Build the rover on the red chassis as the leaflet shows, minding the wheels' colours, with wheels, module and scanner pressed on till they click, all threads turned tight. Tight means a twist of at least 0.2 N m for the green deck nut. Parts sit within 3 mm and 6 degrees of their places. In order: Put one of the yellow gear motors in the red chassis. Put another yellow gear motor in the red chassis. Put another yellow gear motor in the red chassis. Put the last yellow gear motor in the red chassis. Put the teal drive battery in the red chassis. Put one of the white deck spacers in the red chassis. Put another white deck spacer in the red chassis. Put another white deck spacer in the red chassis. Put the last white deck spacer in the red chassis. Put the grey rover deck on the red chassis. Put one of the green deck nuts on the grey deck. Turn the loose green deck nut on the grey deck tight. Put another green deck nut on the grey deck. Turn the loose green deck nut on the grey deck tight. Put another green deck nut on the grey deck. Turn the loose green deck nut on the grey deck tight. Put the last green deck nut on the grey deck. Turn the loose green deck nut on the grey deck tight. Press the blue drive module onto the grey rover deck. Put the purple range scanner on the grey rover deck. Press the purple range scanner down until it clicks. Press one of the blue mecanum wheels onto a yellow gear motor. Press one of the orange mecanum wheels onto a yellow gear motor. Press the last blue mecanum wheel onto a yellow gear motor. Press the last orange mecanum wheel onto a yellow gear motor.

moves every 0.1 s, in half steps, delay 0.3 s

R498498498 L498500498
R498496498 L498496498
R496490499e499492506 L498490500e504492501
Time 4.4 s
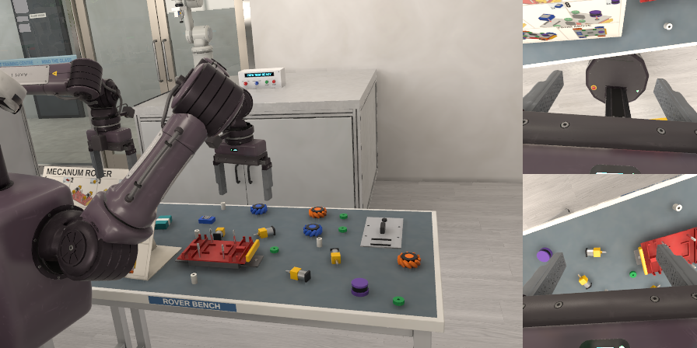C519 R480608518500600500413500550110e474538443 L399602551500600500587500450110e324531531

R496480499e499480506 L496480499e504482503
R496470497e501472506 L496472497e504472503
R498464498e501466506 L496466497e504466503
R498456498e497460508 L498456500e504460501
R498450500e495456507 L498448500e507458497
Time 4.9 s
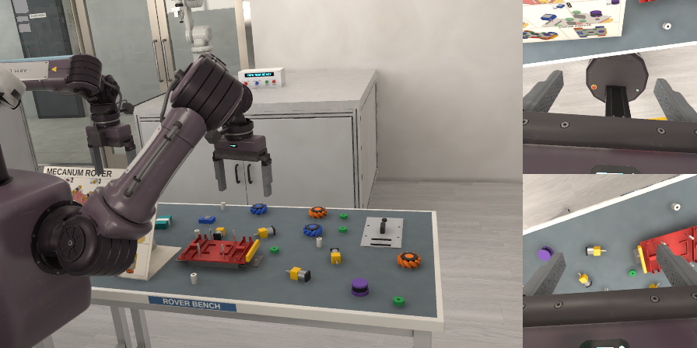C519 R480605518500600500413500550110e473535443 L399599551500600500587500450110e324528531

R498452500e495458507 L498452498e507458497
R496458497e499460506 L496460497e504462501
R496460497e499462506 L496462499e504462503
R498458500e499462506 L498460500e506462501
R498458500e499460508 L498458498e506462501
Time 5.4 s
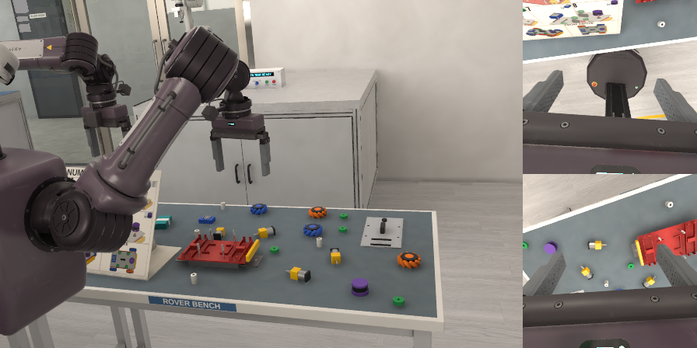C519 R480592518500600500413500550110e473524443 L399586551500600500587500450110e325517530

R498460498e499460506 L498460498e504462503
R498460498e499460506 L498460498e504460503
R496458497e499460506 L496458497e504460501
R496458499e499462506 L496458499e504460501
R496460499e501462506 L496462499e504462503
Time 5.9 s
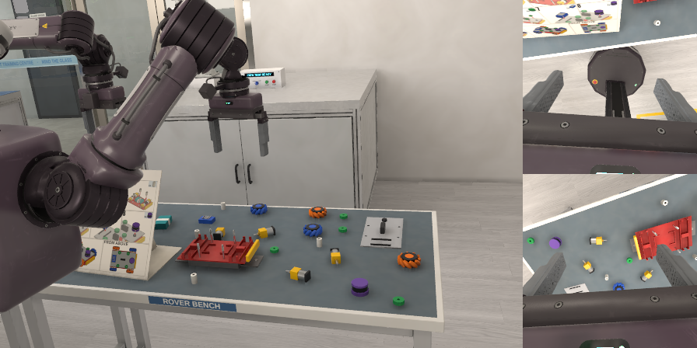C519 R480581518500600500413500550110e473513443 L399575551500600500587500450110e325506530

R498460498e499460506 L498460498e506462503
R498458498e499460506 L498458498e506460501
R498460498e499462508 L498460498e504460501
R496460497e499462508 L496460497e504462501
R496462499e499464506 L496462499e504464503
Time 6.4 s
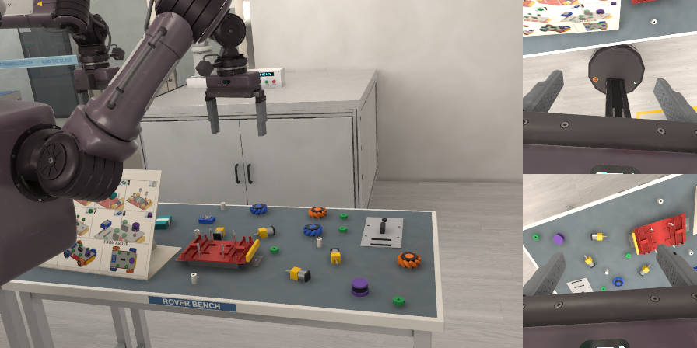C519 R480570518500600500413500550110e473502443 L399564551500600500587500450110e325495530

R496460499e499462508 L496462499e506464503
R498458500e499462508 L498460498e506462501
R498460498e499462506 L498460498e506462503
R496460497e499460506 L498460498e504462503
R496460497e499460506 L496460497e504460501
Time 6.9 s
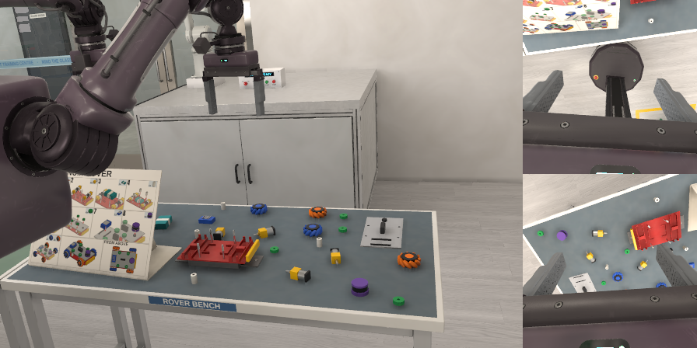C519 R480559518500600500413500550110e473491443 L399553551500600500587500450110e325484530

R496460497e501462508 L496460499e504460501
R498462498e501462506 L496462499e505462505
R498468500e503464507 L496468497e503464509
R498476500e503472507 L498478498e503472507
R496486497e501486506 L498488500e506486503
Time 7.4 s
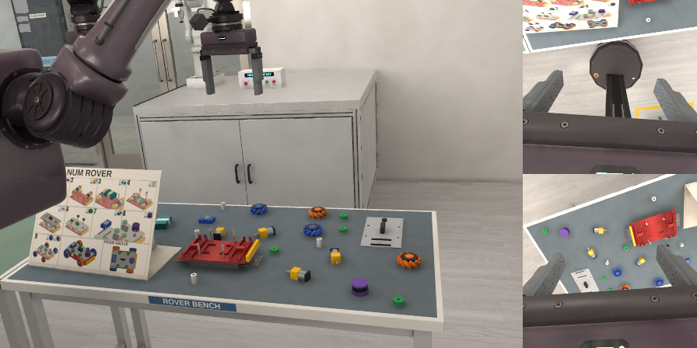C519 R480548518500600500413500550110e473480443 L399542551500600500587500450110e325473530

R496494497
hold
hold
hold
hold
R501498496
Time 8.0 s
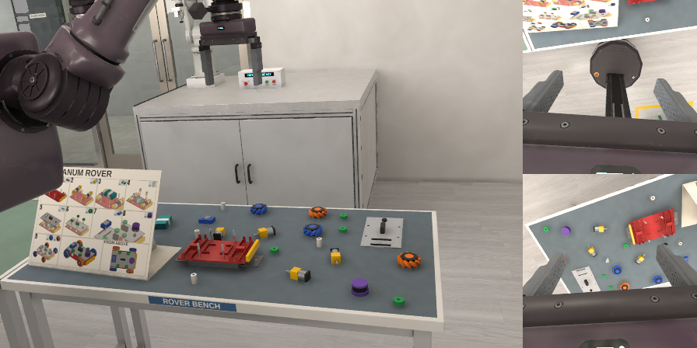C519 R480544518500600500413500550110e474474443 L399538551500600500587500450110e324467531

R507498491500502498500
R517498484502504498500
R524498475504506499500e505500481
R533500469504506499500e502498474
R538502463504508499500e505502468
R541504458504510499500e508506463
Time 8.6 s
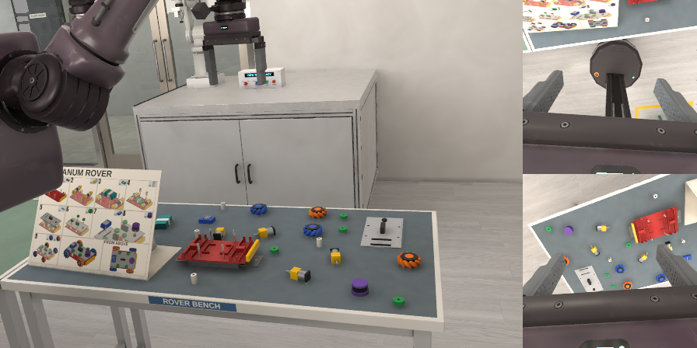C519 R483544516500600501414500551110e474474441 L399538552500600500587500450110e324467531

R544510450504510499500e509508455
R543516446506510501500e510512449
R539522443508510503500e510520445
R535530441508510503500e511526441 L496498497
R527540441507508505500e513532441
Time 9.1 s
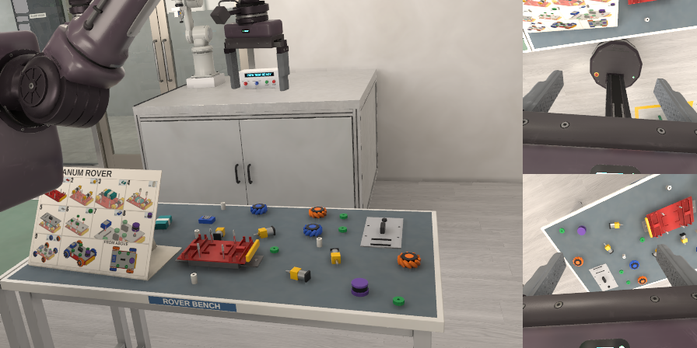C519 R495546504501600505419498558110e476475428 L399538551500600500587500450110e324466531

R514550446509506509500e513538441
R501558452510506512500e513548441
R488566462512504514500e514556446
R472572474514498516500e517564452
R457574488513496518500e518570460
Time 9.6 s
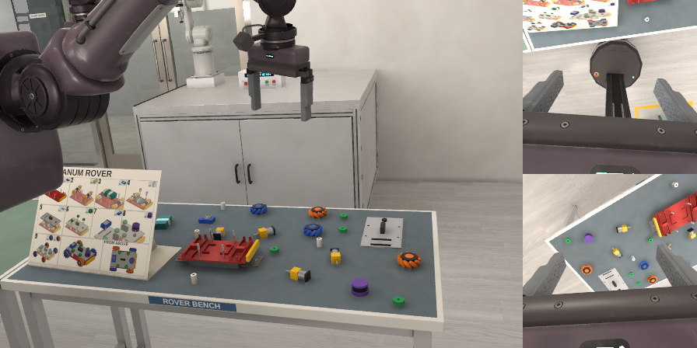C519 R503558489495599514424487564110e480484410 L399538551500600500587500450110e324466531

R447576500515494518500
R441574513515492518500e520578477
R440568523515490518500e523584495
R443566530514490516500e523586506
R448564537512490514500e524586518
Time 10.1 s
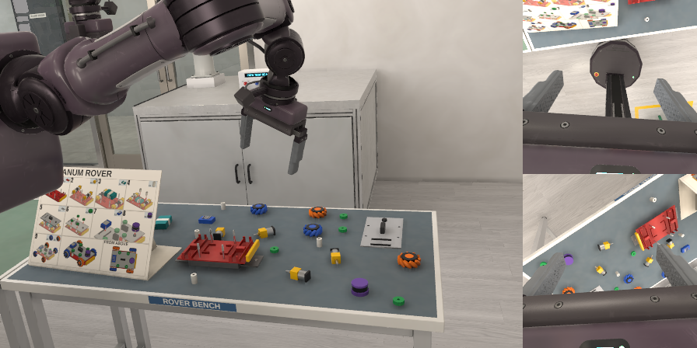C519 R494579485478594527427465558110e484503396 L399538551500600500587500450110e324467531

R453564542510488512500e526584532
R457564544507486507500e523580538
R457562544505486505500e521568548
R455560546502482500500e519558560
R453560544501480496500e518552567
